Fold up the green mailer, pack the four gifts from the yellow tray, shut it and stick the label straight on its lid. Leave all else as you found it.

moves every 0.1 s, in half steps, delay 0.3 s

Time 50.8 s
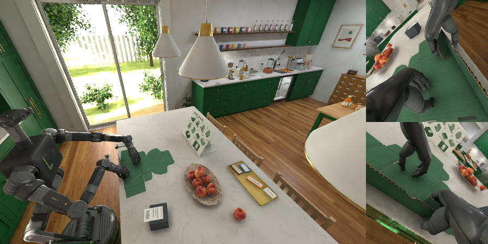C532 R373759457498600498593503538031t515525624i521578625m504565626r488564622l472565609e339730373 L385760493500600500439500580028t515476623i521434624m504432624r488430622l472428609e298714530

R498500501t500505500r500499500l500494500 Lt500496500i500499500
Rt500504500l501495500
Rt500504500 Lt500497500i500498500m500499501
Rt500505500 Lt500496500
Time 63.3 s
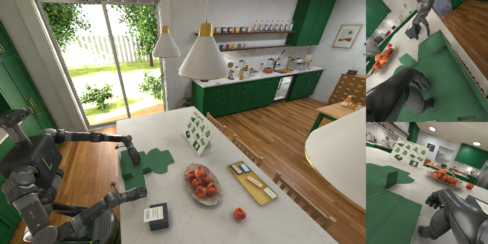C532 R415758417516588545589468533060t513511624i521586625m504586625r488586622l472588610e328721336 L385760493501600500439500579027t514476623i520435625m504432625r488430622l472428609e298714530

R499498510t505492500e500498500 Li501498501
R498484514t505491500e502494499
R495470517t507491500 Lt501495500i500499501m500500501
R491458525t508493500 Lt501493499i500499500m500501500
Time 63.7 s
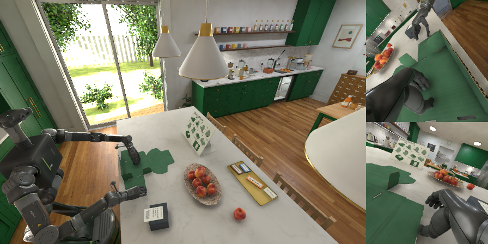C532 R415758419516588544589468533059t512513624i521586625m504586625r488586622l472588610e328722337 L385760493501600501439500579027t514475623i520434624m504432624r488430622l472428609e298714530

R489454532t510495500
R484456543t513496501 Lt501494499
R480462550t515497501 Li500498501
R475472559t518498501 Lt501493499i500499500
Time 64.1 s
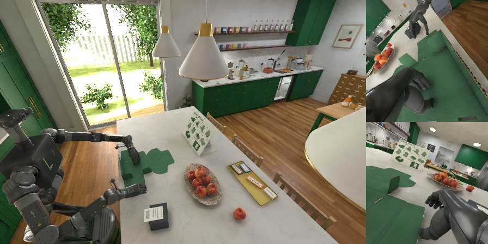C532 R414752420516588544589467533064t508507624i521586625m504586625r488586622l472588610e329721336 L385760493500600501439500580028t515476624i521435624m504432625r488430622l472428609e298714530

R473482565t522498501 Lt501490499i500500501
R471496575t525499501
R470514577t528500501
R473540574t526500501 Lt501492499
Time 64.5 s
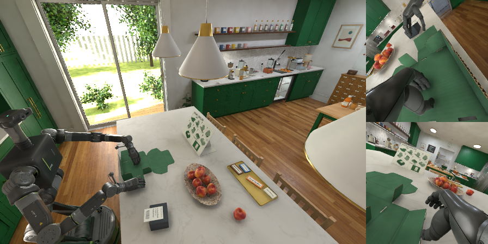C532 R412744426517589543588467534065t503506623i521586625m504586625r488586622l472588610e331720339 L385760493500600501439499580028t515477623i521435624m504432624r488430622l472428609e298714530

R482550557t510497500 Lt501496499i500499500
R485542546t501497500 Lt501498500i500499500m500499500
R483536539t498499500 Lt500499500i500498500
R489526526t495499500 Lt500499501m500499501
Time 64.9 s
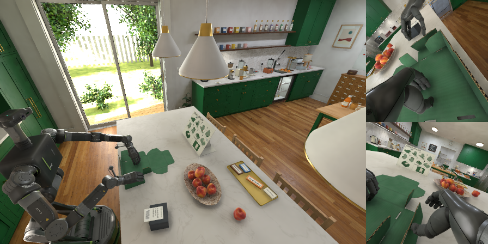C532 R406745439515589544589469534064t531507624i521586625m504586625r488586622l472588610e333725346 L385760494501600500439501579025t515474623i521434625m504432624r488430622l472428609e297714530

R496512513t493499501 Lt501498501i500498501
Rt492499501 Lt501496500i500499500
Rt491499501
Rt491500500 Lt501498500i500499500
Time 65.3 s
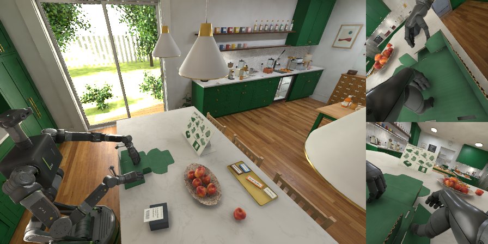C532 R404751445516588545589468533064t529507624i521586625m504586625r488586622l472588610e331730351 L385760493500600500439500580026t515474623i521434624m504432625r488430622l472428609e298714530

Rt493500500 Lt500499500i500498501
R503500497500502500500t493500499
R512496472507510506500t495500499
R519494445514518510500t496500499
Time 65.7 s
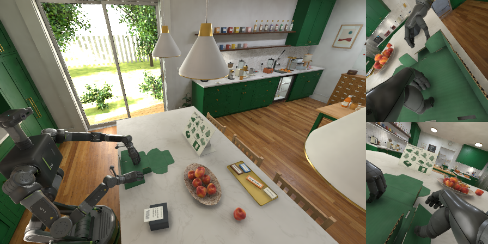C532 R404751446516588545589468532064t520507625i521586625m504586625r488586622l472588610e331731352 L385760493501600501439500580026t515474623i521434624m504432625r488430622l472428609e298714530

R524500428514524510500t497500500
R524510430509526505500e474504466
R521526441504528501500
R516540457500530500500t502500500
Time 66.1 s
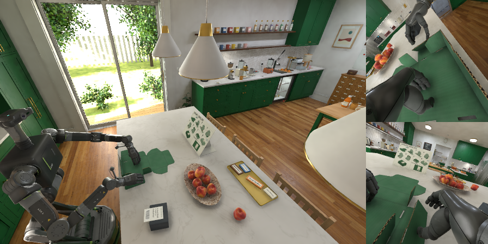C532 R406750439516586548592470524063t514508624i521586625m504586625r488586622l472588610e330731349 L385760493501600500439500580026t515475623i521434624m504432625r488430622l472428609e298714530

R505548483500528500500t502501500
R495546503498524499500t502501500
R491530516498516499500
R493516519t500499500
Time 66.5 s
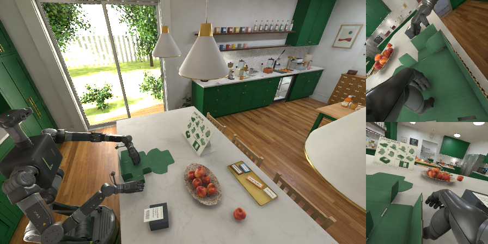C532 R409755428523585547595471505064t513508624i521586625m504586625r488586622l472588610e324733345 L385760493501600500439500580026t515475623i521434624m504432625r488430622l472428609e298714530

R494510521
R496504522t501495501
R497492520t501493501
R497478518t501493501
